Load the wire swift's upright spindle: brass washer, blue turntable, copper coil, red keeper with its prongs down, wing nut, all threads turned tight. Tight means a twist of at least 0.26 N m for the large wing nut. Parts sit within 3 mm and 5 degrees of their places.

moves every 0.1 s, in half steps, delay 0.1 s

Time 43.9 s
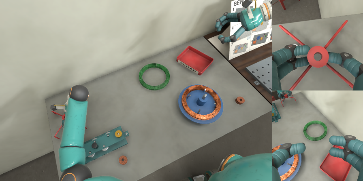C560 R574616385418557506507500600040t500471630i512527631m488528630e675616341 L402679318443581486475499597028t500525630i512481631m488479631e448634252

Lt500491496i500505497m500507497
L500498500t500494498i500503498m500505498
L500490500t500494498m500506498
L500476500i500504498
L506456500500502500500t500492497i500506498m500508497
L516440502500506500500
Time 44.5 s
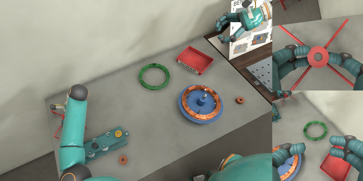C560 R574616385418557506507500600040t500471630i512527631m488528630e675616341 L402677318443581486475499597026t500523629i512481630m488480631e448633252

L540432505500512500500t500492497m500509496
L566436509500520500500t500491496i500507497m500510495
L588452508500528500500t500490496
L604472510500534500500
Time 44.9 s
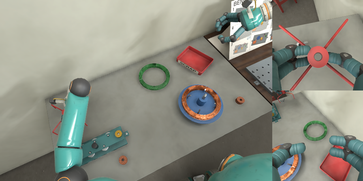C560 R574616385418557506507500600040t500471630i512527631m488528630e675616341 L410664319442581492484499599025t500523629i512481630m488480631e447627250

L612484509500536498500
L614488511500536498500
L612490511500536498500e500482500
L614492513500538498500e502482510
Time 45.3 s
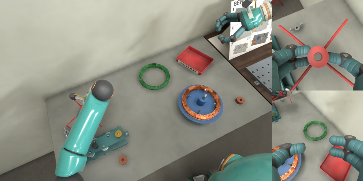C560 R574616385418557506507500600040t500471630i512527631m488528630e675616341 L433659321441581507510499599025t500523629i512481630m488480631e447625247

L614490511500536498500e502482516
L614492511500536498500e507492530
L612490511500536498500e509490536
L612490513500538498500e513484544
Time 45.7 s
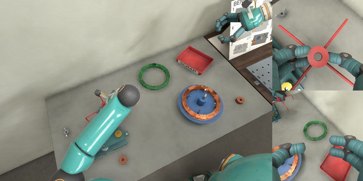C560 R574616385418558506507500600040t500471630i512527631m488528630e675616341 L458657324446581523537499593025t500523629i512481630m488480631e447621251

L614490513500538498500e515484550
L612490511500536500500e519480556
L612490511500536500500e523476559
L612490511500536498500e527476561
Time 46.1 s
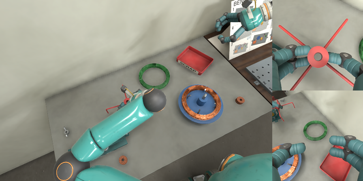C560 R574616385418558506507500600040t500471630i512527631m488528630e675616341 L482655328454581537561499579025t500523629i512481630m488480631e451618261

L610490512500536498500e533474563
L610490512500536500500e536486567
L612490511500538498500e541482565
L612490513500538498500e547474563
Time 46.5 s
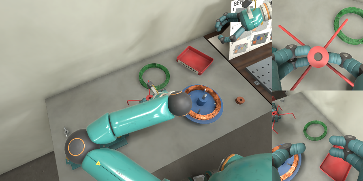C560 R574616385418558506507500600040t500471630i512527631m488528630e675616341 L507653331465581548580499560025t500523629i512481630m488480631e458613276

L610490514500536500500e551482565
L610490514500536500500e557492565
L610492512500536498500
L608490512500536498500
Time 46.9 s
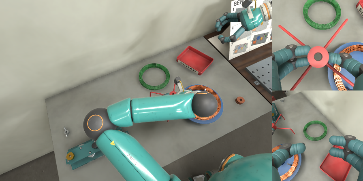C560 R574616385418558506507500600040t500471630i512527631m488528630e675616341 L531652334480581555593499536025t500523629i512481630m488480631e470610290

L606490512500536500500
L600494512502534500500i500507498m500511494
L584500510502528498500
L564506509500522498500
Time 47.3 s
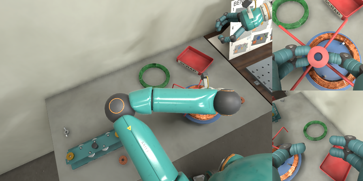C560 R574616385418558506507500600040t500471630i512527631m488528630e675615341 L555650337495581559599499510025t500523629i512481630m488480631e483610302

L538510505500514500500
L518512502500506500500
L506508500
hold
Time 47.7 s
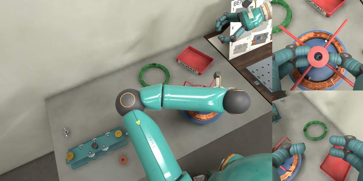C560 R574616385418557506507500600040t500471630i512527631m488528630e675615341 L564652338502581559600499499025t500523630i512481631m488480631e489612305

hold
L502506498498500502500
L502512498496500504500
L502518498
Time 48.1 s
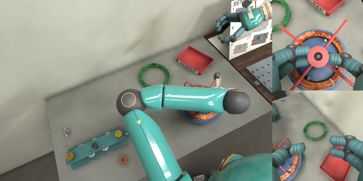C560 R574616385418557506507500600040t500471630i512527631m488528630e675615341 L565653338501581558600499499025t500523630i512481631m488480631e490612306

L500522500
L500524500
L500524498
L500526498
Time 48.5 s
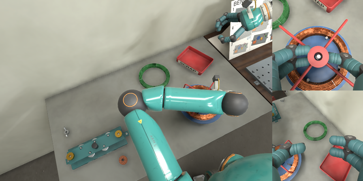C560 R574616385418557506507500600040t500471630i512527631m488528630e675615341 L565658338500582558600500499025t500523630i512481631m488480631e491615306

L500528498498500500500
L500520500
L500514500
hold
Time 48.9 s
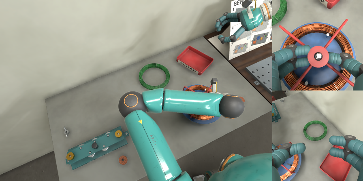C560 R574616385418557506507500600040t500471630i512527631m488528630e675615341 L565663338500582557600500499025t500523630i512482631m488480631e490618306

hold
hold
L500502500500498500500t500493497i500505498m500508496
Lt500498499i500502499m500503499
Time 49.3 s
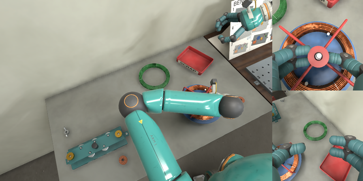C560 R574616385418557506507500600040t500471630i512527631m488528630e675615341 L565664338500582557600500499025t500523630i512482631m488480631e490619306

L500500500500498500500t500501500i500499500m500499500
Lt500502500i500498500m500498500
Lt500503500i500497500m500496500
L500498500t500504500i500496500m500495500
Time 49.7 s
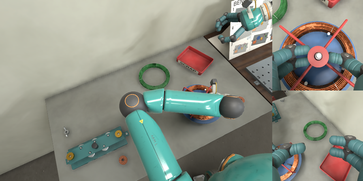C560 R574616385418557506507500600040t500471630i512527631m488528630e675615341 L565664338500582557600500501029t500525630i512480631m488479631e491619307

L500490500t500508501i500490500m500492500e500488500
L498478500t500505500i500492500e498478498
L496462500t500502499
L488446498i500498499
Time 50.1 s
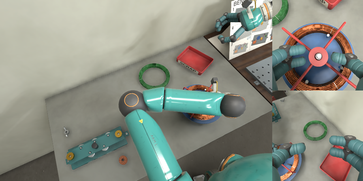C560 R574616385418557506507500600040t500471630i512527631m488528630e675616341 L565661338500582557600500501043t500532630i512471631m488471631e491617307

L462444493496496500500
L434448487492494498500t500499500i500505499m500505499
L408472482490492498500t500497500i500501500m500501500
L391498478488492498500t500495499i500502499m500502499
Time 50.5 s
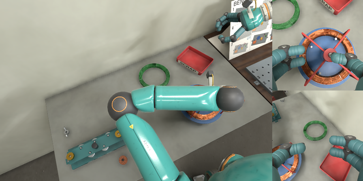C560 R574616385418557506507500600040t500471630i512527631m488528630e675616341 L555649336499584554600499504041t500531629i512472630m488472631e484610302

L385514477488490496500t500496500i500503500m500503500
L383518477488490496500t500498500i500502500
L383520477486490498500t500496499i500505499m500505499e422500396
L385522479486490498500t500501500i500501500m500501500e431492390
